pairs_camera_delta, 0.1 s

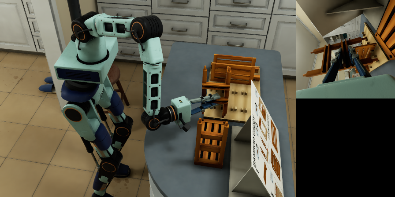R 271 7 1443, 93 -27 26, 6 78 62, 22. Base. Camera 1130, -4 -74 -67

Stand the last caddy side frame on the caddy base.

position x=+4 y=+20 z=+11 rotation rx=+3.7 ry=+0.8 rz=+2.1 grip=-22
